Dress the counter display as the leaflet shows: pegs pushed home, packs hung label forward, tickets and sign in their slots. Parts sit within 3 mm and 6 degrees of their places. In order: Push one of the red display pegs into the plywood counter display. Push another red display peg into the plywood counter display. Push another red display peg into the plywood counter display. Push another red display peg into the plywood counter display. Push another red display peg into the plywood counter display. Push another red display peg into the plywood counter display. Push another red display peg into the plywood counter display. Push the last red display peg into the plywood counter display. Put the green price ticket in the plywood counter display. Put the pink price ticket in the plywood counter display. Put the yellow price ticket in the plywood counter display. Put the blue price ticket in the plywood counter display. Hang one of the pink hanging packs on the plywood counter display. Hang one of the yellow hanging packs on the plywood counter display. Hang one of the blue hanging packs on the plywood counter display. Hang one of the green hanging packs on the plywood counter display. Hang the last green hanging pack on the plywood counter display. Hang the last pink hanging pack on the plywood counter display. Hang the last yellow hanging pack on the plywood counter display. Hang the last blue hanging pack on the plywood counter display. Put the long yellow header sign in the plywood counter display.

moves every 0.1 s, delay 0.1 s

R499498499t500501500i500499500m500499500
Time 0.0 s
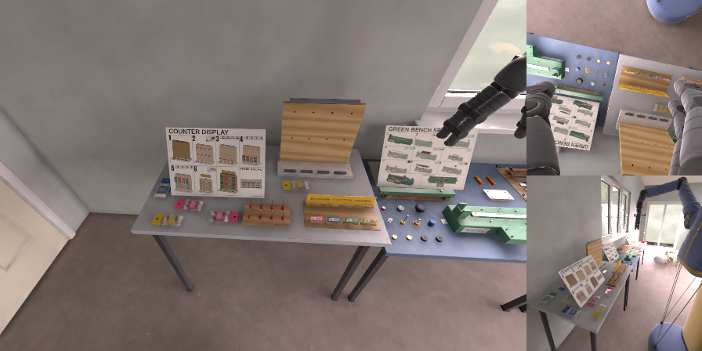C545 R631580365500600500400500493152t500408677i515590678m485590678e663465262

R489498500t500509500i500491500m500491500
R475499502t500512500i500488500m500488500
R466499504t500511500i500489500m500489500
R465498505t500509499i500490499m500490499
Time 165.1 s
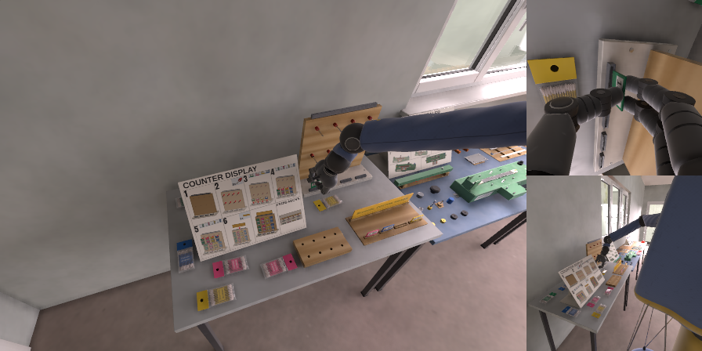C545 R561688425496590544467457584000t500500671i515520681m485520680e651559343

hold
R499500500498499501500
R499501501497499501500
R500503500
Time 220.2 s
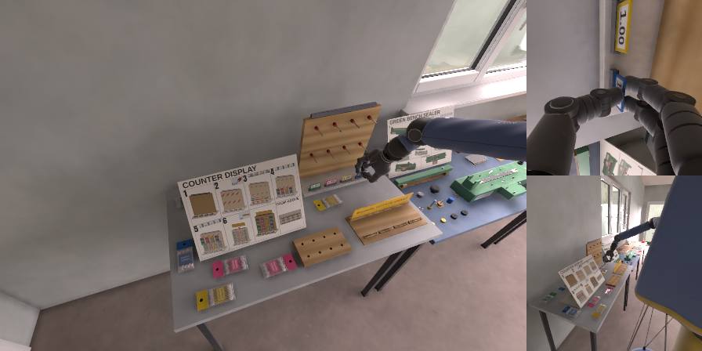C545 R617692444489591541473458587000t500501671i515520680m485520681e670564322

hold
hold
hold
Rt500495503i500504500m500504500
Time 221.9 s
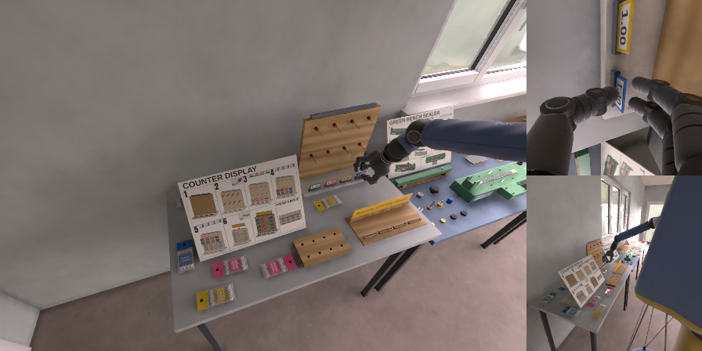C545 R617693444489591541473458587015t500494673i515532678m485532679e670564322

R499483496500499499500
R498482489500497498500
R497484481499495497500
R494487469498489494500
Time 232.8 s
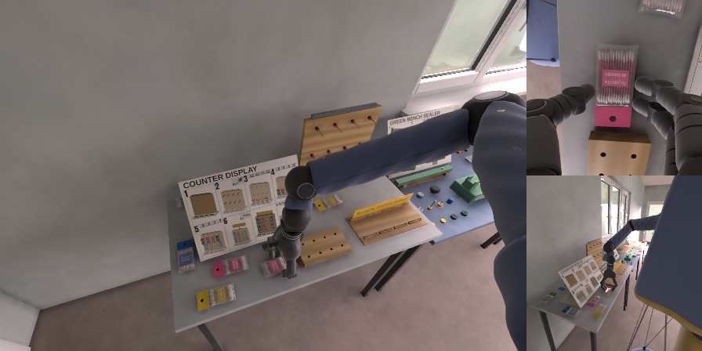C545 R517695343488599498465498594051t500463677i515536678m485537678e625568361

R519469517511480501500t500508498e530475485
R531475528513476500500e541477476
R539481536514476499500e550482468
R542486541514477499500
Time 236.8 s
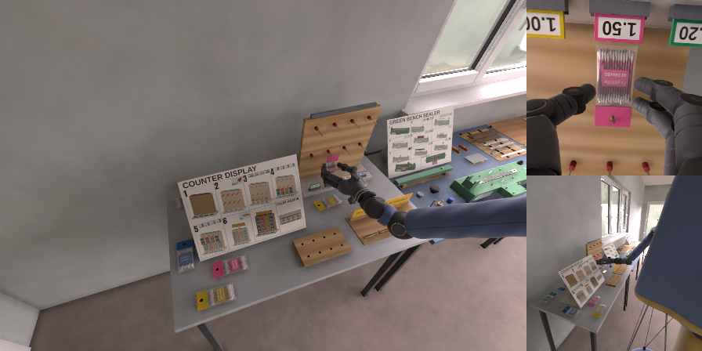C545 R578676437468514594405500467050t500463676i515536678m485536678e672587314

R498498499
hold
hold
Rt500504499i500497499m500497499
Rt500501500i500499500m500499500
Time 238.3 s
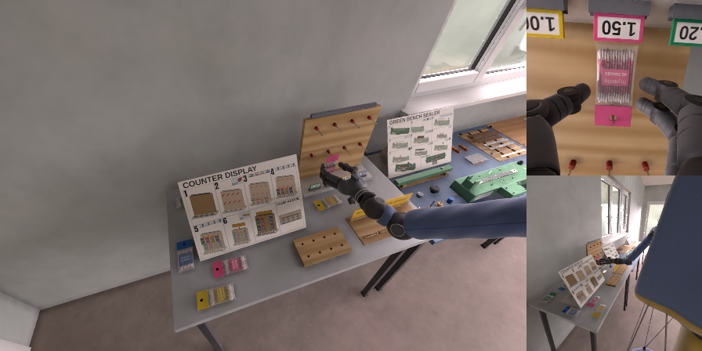C545 R578676438468514594405500468063t500456677i515542678m485542678e671587314

R501498495
hold
R500499498
hold
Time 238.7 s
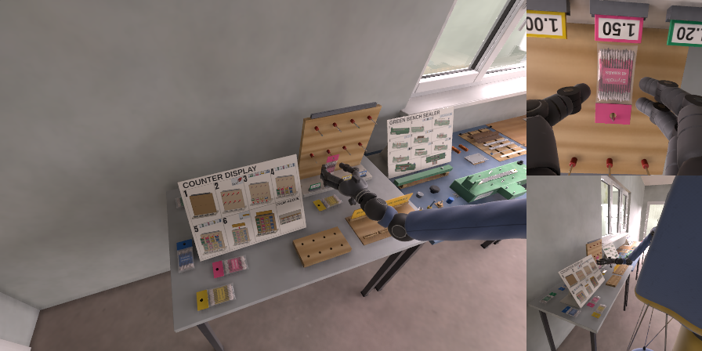C545 R579676436468514594405500468063t500456677i515542678m485542678e672587314

hold
R500495496t500508500i500491500m500492500
R501493493502500500500t500512500i500488500m500488500
R501489494503500501500t500512500i500488500m500488500
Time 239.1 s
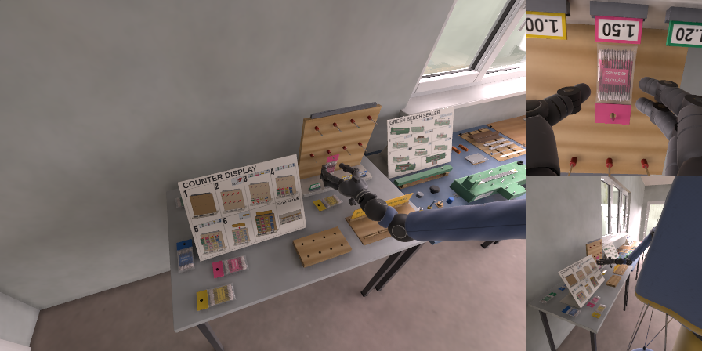C545 R579675435468514594405500468057t500460677i515539678m485539678e673587313

R500487497504500501500t500512500i500487500m500488500
R499485499504500501500t500502500i500498500m500498500
R499486499504500501500t500505499i500495499m500496499
R499486499504500501500t500501500i500499500m500499500
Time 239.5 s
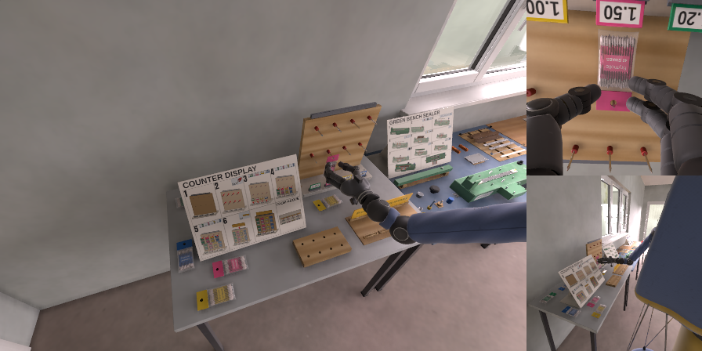C545 R579670434468508594405500468034t500471677i515528678m485528678e673587311

R499486499505500502500t500504499i500496499m500497499e499500502
R499486500505500502500t500502500i500497500m500498500
R498488502504500501500i500499500m500499500
R498492502t500504499i500497499m500497499
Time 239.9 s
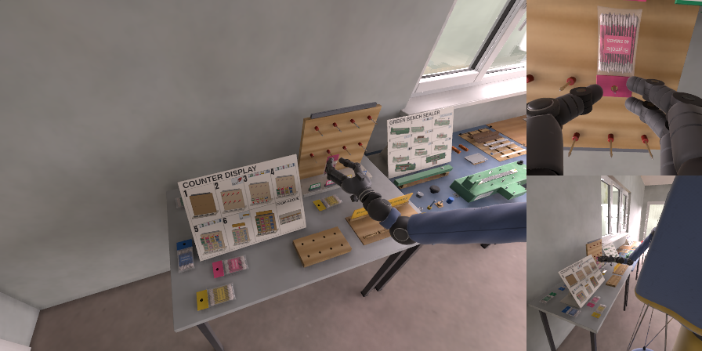C545 R579665435468502595405500468029t500474676i515525678m485526677e673587312

R498494503t500499500i500500501m500501500
R498496503501500500500t500502500i500498500m500498500
R497498503t500500501i500500501m500499501
R497499504t500501500i500499499m500499500
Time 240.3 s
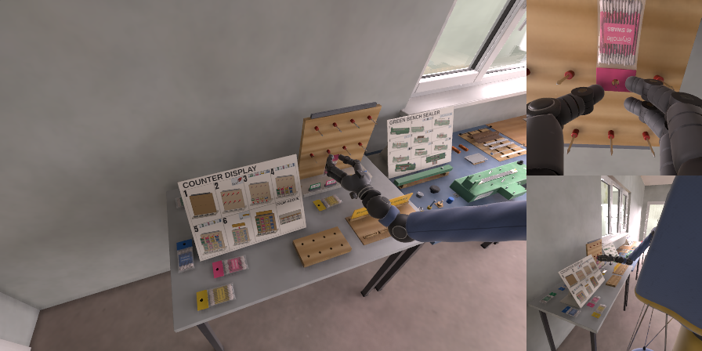C545 R579663436467500595405501467026t500475676i515524678m485525677e672587313

R498499505i500501500m500499500
R498498504i500501500m500499500
R497498503t500499500i500500501
R497498502m500501500
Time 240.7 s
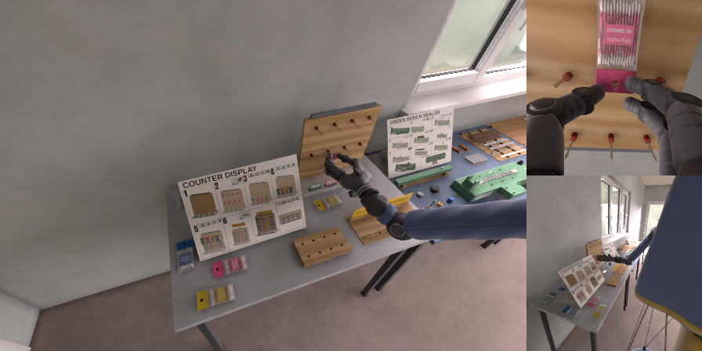C545 R578663439468500595405501468025t500476676i515524678m485524678e672588314

R498499501t500503499i500497499m500498499
Rt500505499i500496498m500497499
R499498499
R500498497t500498501i500502501m500501501
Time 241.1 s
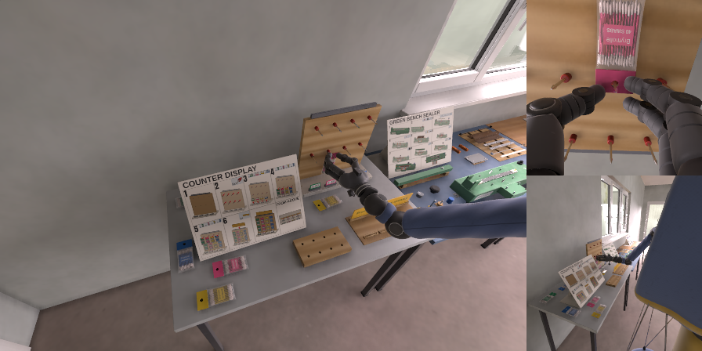C545 R578663439468500595405501468020t500479675i515521677m485522677e671588314

R500498496
Ri500503501
R499498498
hold
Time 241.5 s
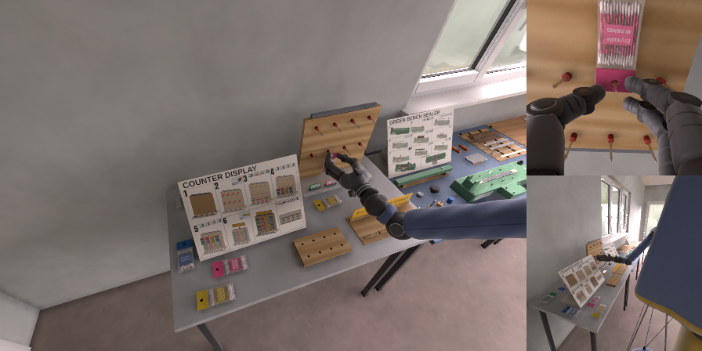C545 R578663439468500595405501468024t500476676i515523678m485523678e672588314

hold
hold
R499498501
R498498502
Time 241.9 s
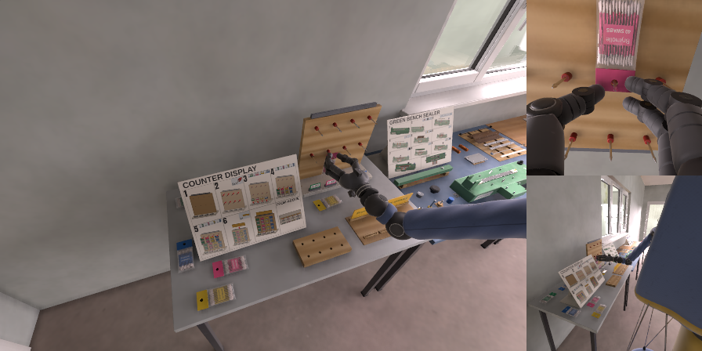C545 R578663439468500595405501468025t500476676i515523678m485523678e672588314

R498498502
hold
hold
hold
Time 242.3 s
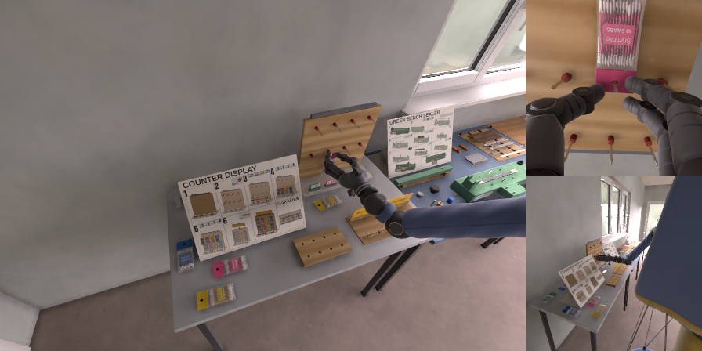C545 R578663440468500595405501468025t500476676i515523678m485523678e671588314

R499498497
R500498496
hold
hold
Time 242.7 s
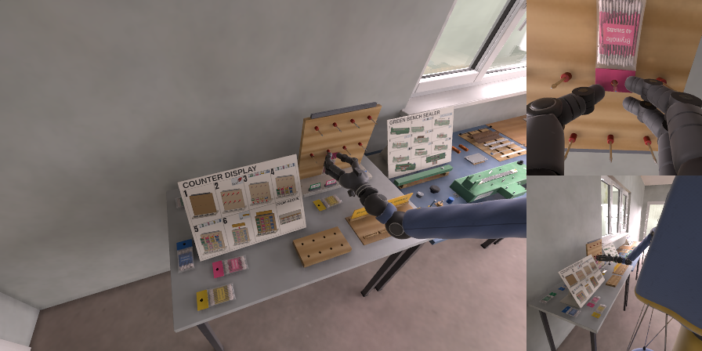C545 R578663439468500595405501468025t500476676i515523678m485523678e672588314

R499499499
hold
hold
R503498486t500493500i500506500m500506500e504497495
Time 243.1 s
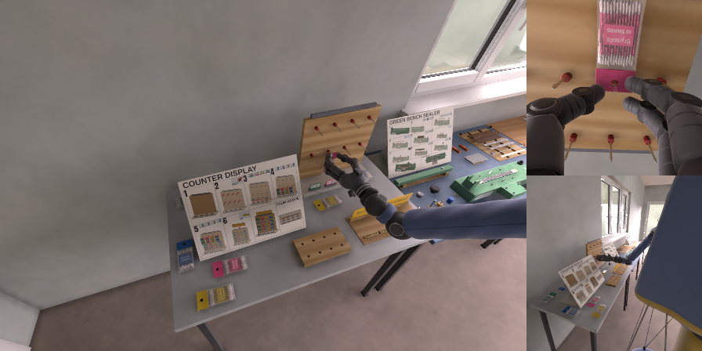C545 R578663439468500595405501468025t500476676i515523678m485523678e672588314

R506498474499500498500t500485500i500514500m500515500
R503497466494499488500t500479500i500521500m500521500
R495496461489498477500e525472468
R481496455486497471500e523473468
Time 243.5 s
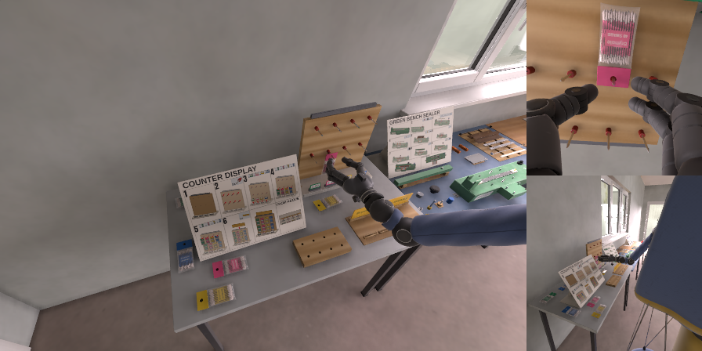C545 R579663428468510594406510467056t500460677i515538678m485538678e679581304

R468498451484495469500
R459499451484492470500
R455500453485491473500
R456500458487491477500e492480521
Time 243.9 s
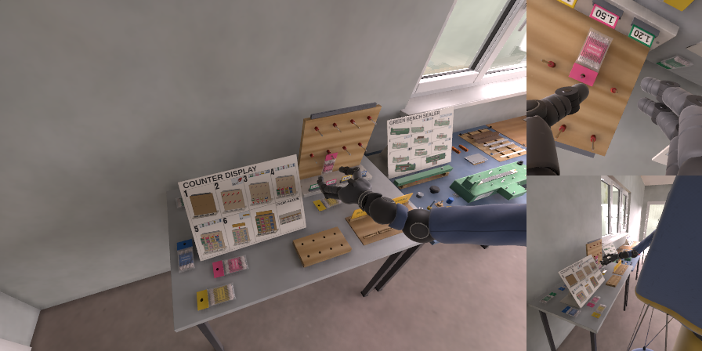C545 R566664408473543586420540455068t500454676i515545678m485545678e682573302

R460499464488492481500
R463499468489492484500
R466500470490493487500
R468500472491493488500
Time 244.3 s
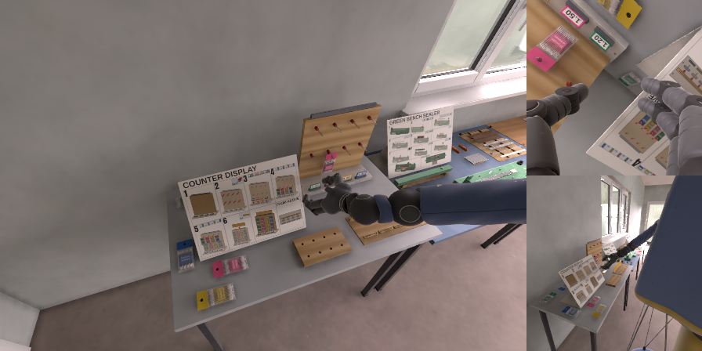C545 R549665392477562575439550439068t500454676i515545678m485545678e674566316

R469500475491493489500e459473555
R471500478492494490500e453469558
R474500481493495491500e448465557
R475499481493496491500e444467553
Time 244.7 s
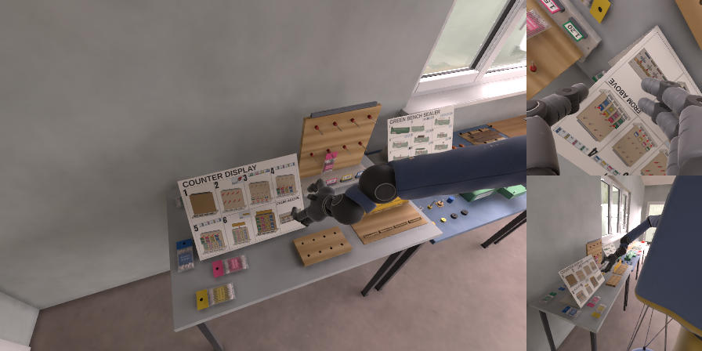C545 R537666381480573565453551428068t500454676i515545678m485545678e656554338

R476501480493496491500e440472549
R472500479493495491500e436475546
R470503477492494491500e433476542
R468500477492494491500
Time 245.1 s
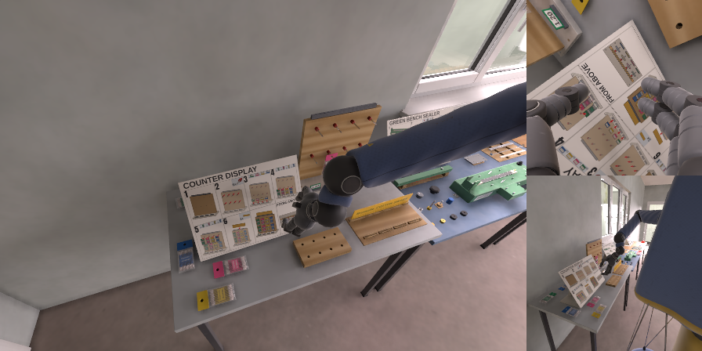C545 R526668372483581557465549420068t500454676i515545678m485545678e630545358

R467502474491494491500
R463501472491493491500
R461503469491492490500
R457503466490490490500e425491521
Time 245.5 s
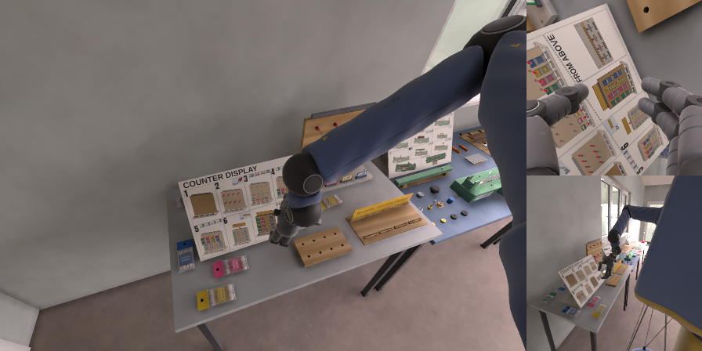C545 R512668361488589545480542412068t500454676i515545678m485545678e599537371

R453504463489489490500e427493516
R450506460488489491500e428500511
R449508458488489492500e435506508
R449509458488488492500e438511505
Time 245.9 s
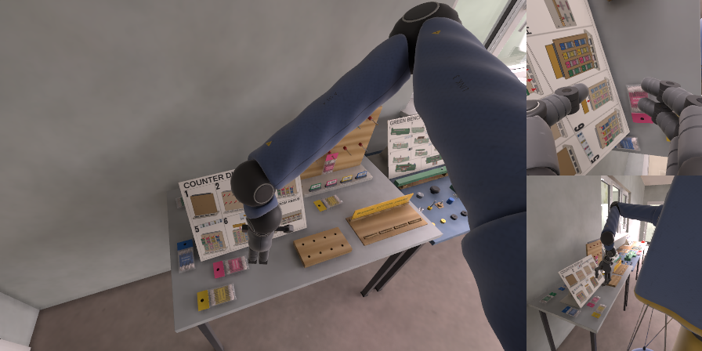C545 R493671344495596529500529404068t500454676i515545678m485545678e566536377

R450510458488488493500e443516502
R451511458488488494500e449519500
R454512461488489495500e452519497
R462513467490491496500e462520497
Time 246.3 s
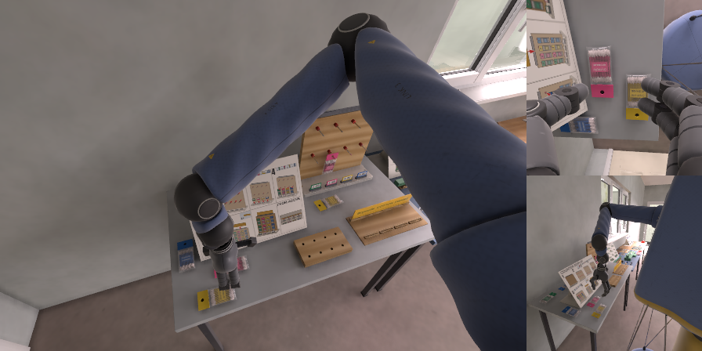C545 R471676326502599511519511402068t500454676i515545678m485545678e540543377

R472513476493493498500
R484512485495496499500
R493512493
R498509498
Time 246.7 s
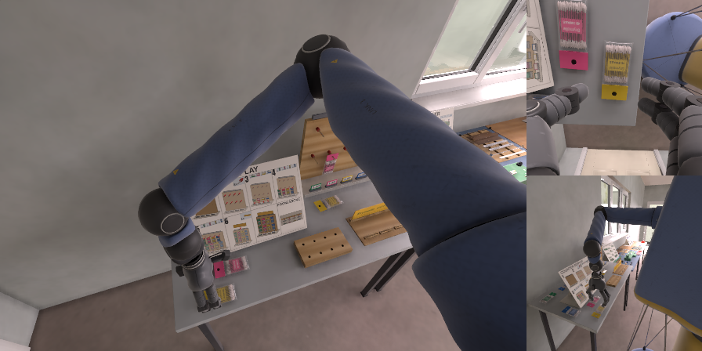C545 R462682317505600502528500404068t500454676i515545678m485545678e532550376

hold
hold
R500502499
R500514499
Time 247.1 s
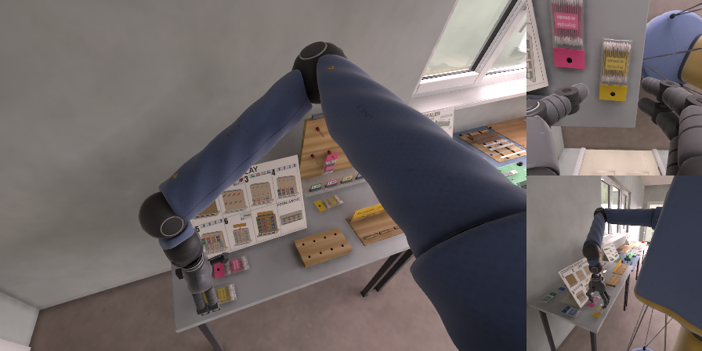C545 R461684317505600501528500404068t500454676i515545678m485545678e532552376

R501526500500501500500
R501532500
R501530500500501500500
R500522499e499516499
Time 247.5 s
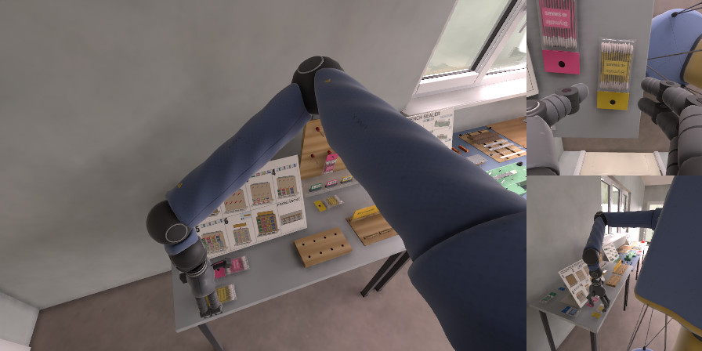C545 R462696317505600501527500404068t500454676i515545678m485545678e532563376

R500513499
R500505499
R499500499
hold
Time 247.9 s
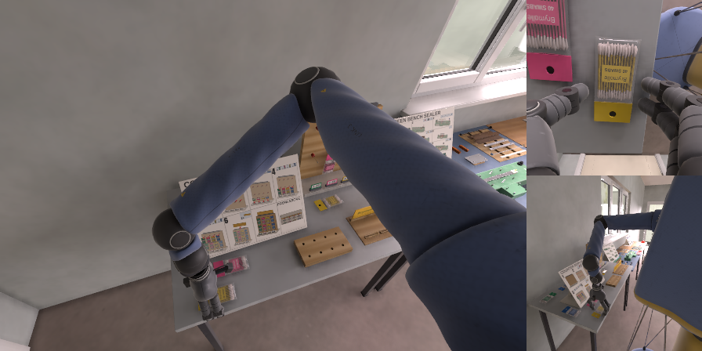C545 R462700318505600501526500404068t500454676i515545678m485545678e532564376

hold
Rt500505500i500495500m500495500
hold
Rt500505500i500495500
Rt500505500i500495500m500495500
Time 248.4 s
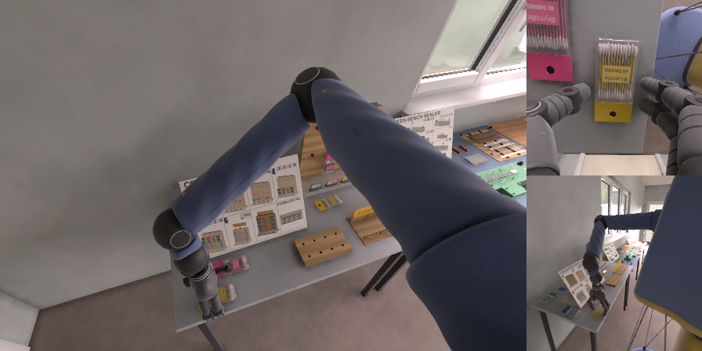C545 R462700318505600501527499404062t500458676i515541678m485543678e532564376

Rt500505500i500495500m500495500
Rt500505500i500495500
Rt500501500i500499500m500495500
Rt500499500
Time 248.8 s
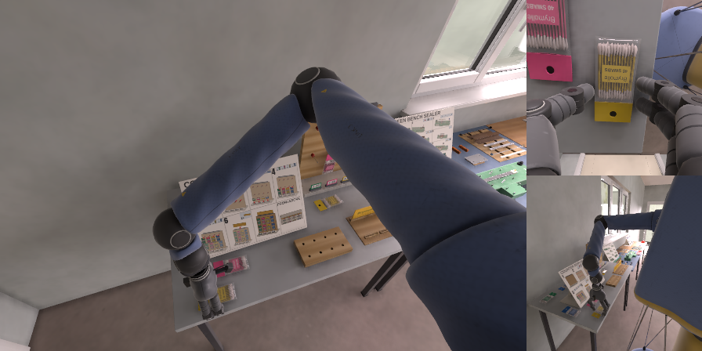C545 R462700318505600501526499404054t500462677i515538678m485540678e532564376

Rm500495500
hold
Rm500495500
hold
Rm500495500
Rt500503500i500498500m500499500
Rt500506499i500495499m500497499
Rt500509498i500494499m500495499
R500493499502502500500i500494499m500494499
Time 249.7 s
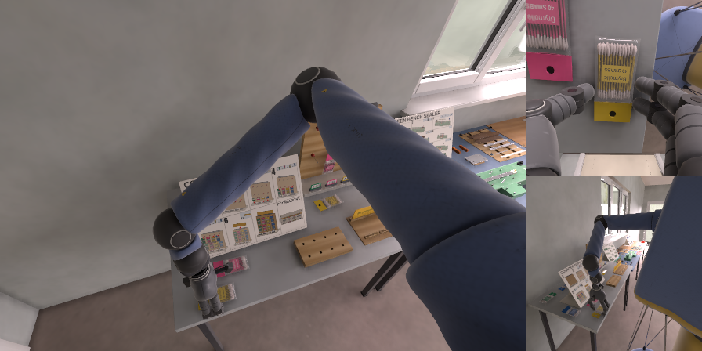C545 R462700318505600501526499404052t500462676i515537678m485537678e532564376

R501481500503504501500i500493499m500493499
R511472507504508502500
R528470518507514503500t500507499
R541473527508517504500
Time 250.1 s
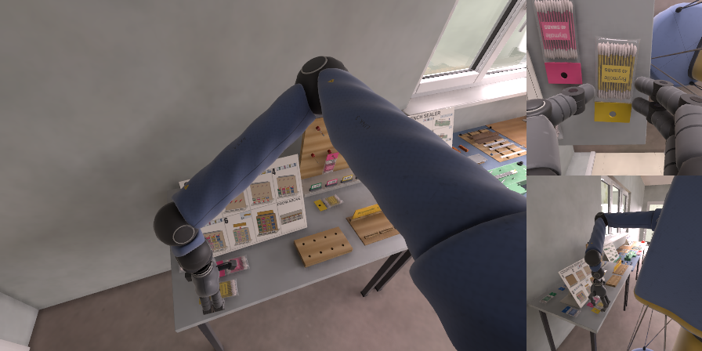C545 R468690322502600507514507401051t500463676i515536678m485536678e539556377

R547477532507515504500e559475505
R550481535506513504500e566476502
R550483536506512504500
R550484536505512504500
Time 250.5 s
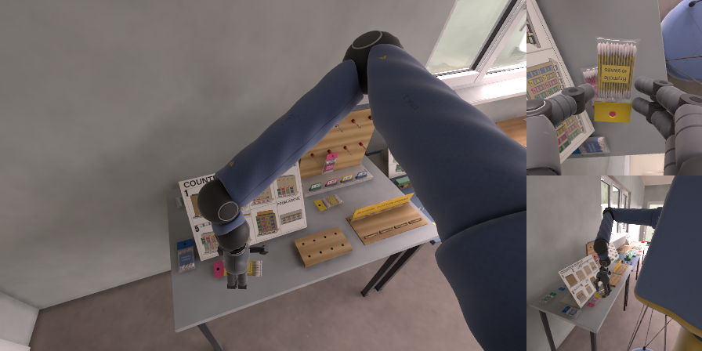C545 R489682337498599517492517402051t500463676i515536678m485536678e567546378

R550486535505512503500
R549487536506512504500e578487484
R548488535505512504500e579490479
R547489535505511505500e578495474
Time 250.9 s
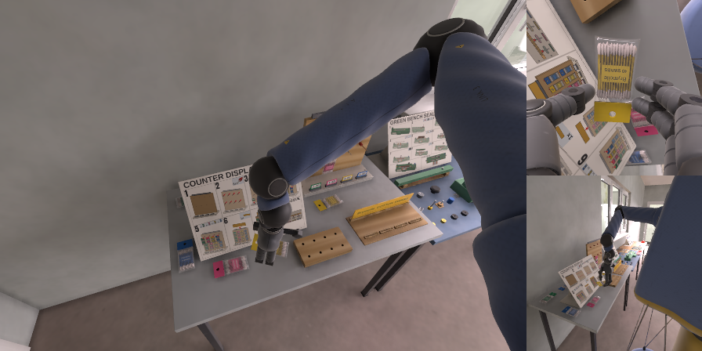C545 R511676353495597524473522406051t500463676i515536678m485536678e600540371

R546490535505511505500e579498469
R545492534505512505500e573496466
R544492535506512506500e569495462
R544493535506512506500e568501458
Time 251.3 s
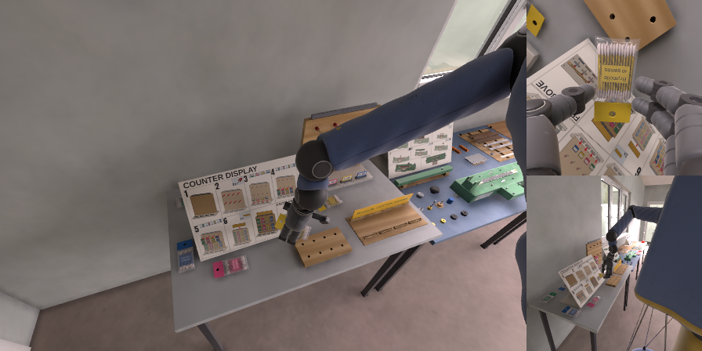C545 R531673369492594533456526414051t500463676i515536678m485536678e630538357

R545494534505512507500e568508453
R545496535505512507500e564513451
R547497536505512507500e559514449
R548498536505512508500e554515448
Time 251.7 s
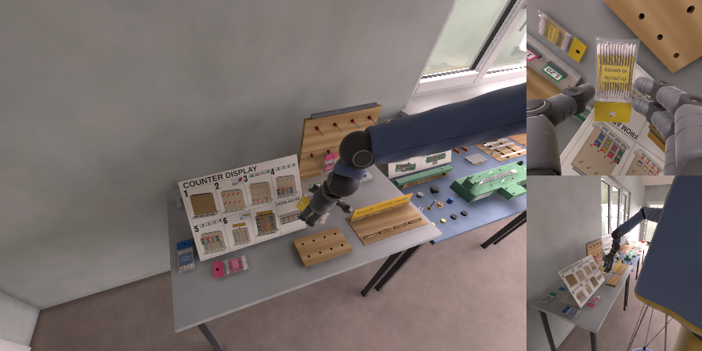C545 R551672385489591540438526426051t500463676i515536678m485536678e656542338

R549498537505511508500e549517448
R549499537505511508500e542516450
R549500537505511509500e536515453
R549501537505511509500e529513460
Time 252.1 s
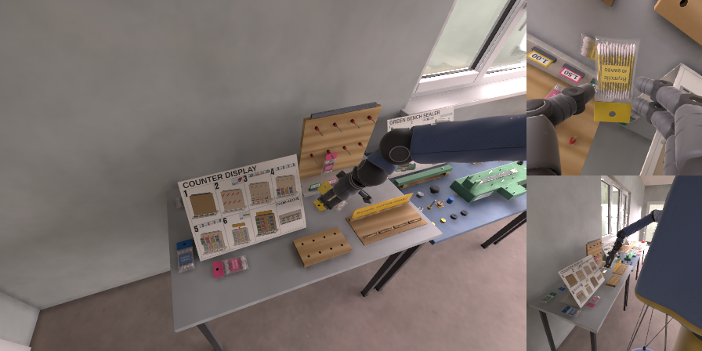C545 R573672402486586548424521439051t500463676i515536678m485536678e673547317

R549501539505511509500e524515464
R547502539505511510500e519515471
R543502539505512511500
R537501537505513512500
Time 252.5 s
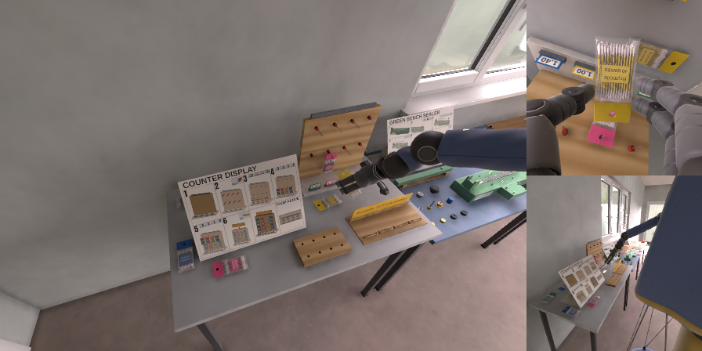C545 R594673419482581556412512454051t500463676i515536678m485536678e681552305

R525501531505512512500
R512500525504511512500
R502499516503507508500
R497499508
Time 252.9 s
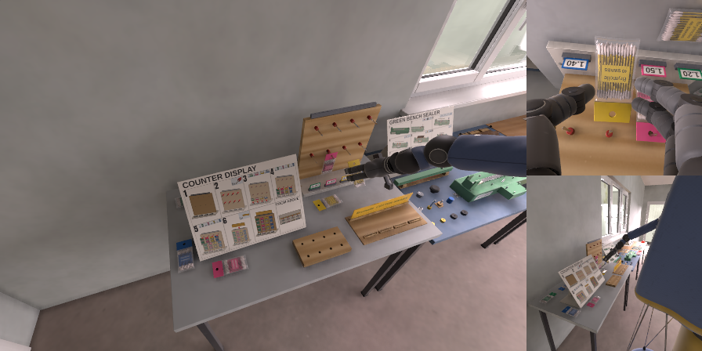C545 R602673431479575563405500469051t500463676i515536678m485536678e682556302

R496498502
hold
R498498499
hold
hold
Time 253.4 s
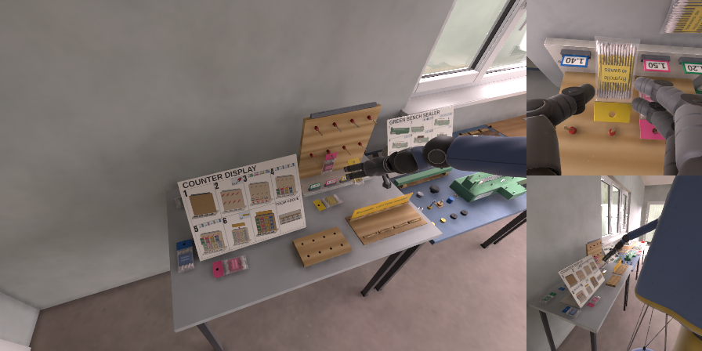C545 R602673431479574564405500469051t500463676i515536678m485536678e682556303

hold
R495497503510500503500e504507493
R493495507520500507500
R495496507523500508500
R496495508521500507500
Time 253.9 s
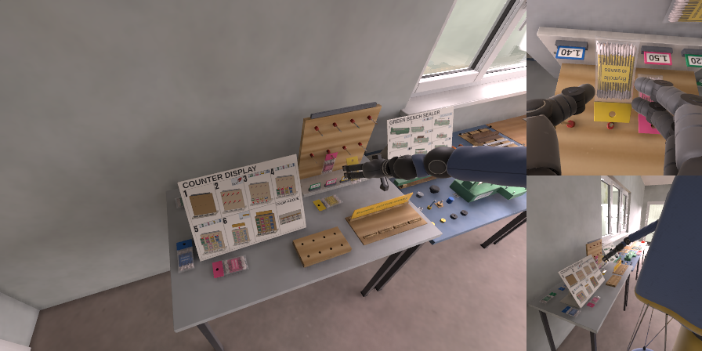C545 R600672434475561575405500469051t500463676i515536678m485536678e684562299

R496497509515500504500
R495498511509499503500
R496500511508500503500e495516507
R498501510510500503500e495522505
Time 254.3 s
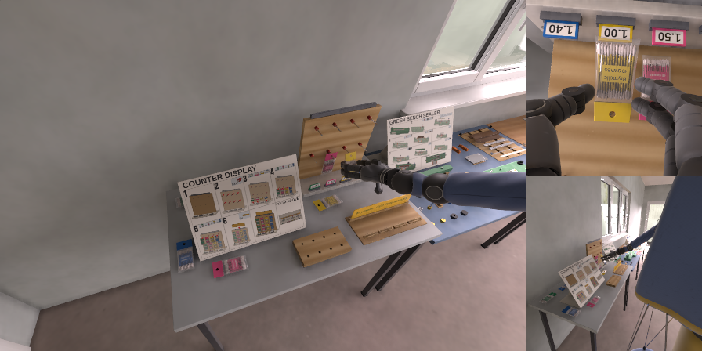C545 R598671439471544585405500468051t500463676i515536678m485536678e683568301

R499503508514500504500e492525509
R499504508517500506500
R499505506518500506500
R498505504518501506500
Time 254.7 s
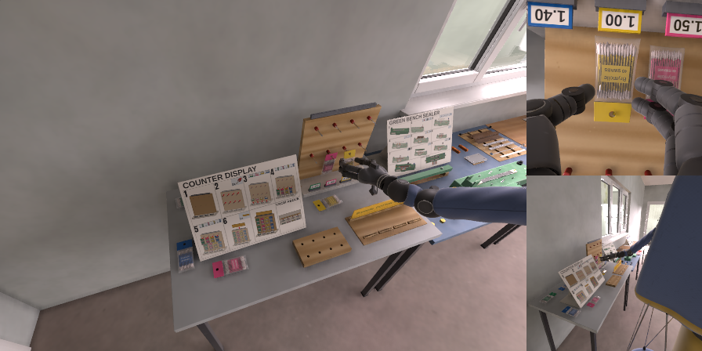C545 R598673444469524592405500468051t500463676i515536678m485536678e678579306

R497503501514501505500
R496501499509500503500
R497499498505500501500
R498499498
